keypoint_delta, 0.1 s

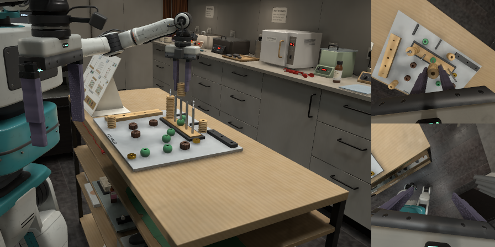R -231 219 607, 0 100 0, -18 0 -98, 128. L -8 305 1331, 0 100 0, 92 0 -38, 34. Base. Camera 493, 1 32 95, 100 -3 0

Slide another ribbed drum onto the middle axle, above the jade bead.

R500500500 L500504500469500513531500487 B500500500
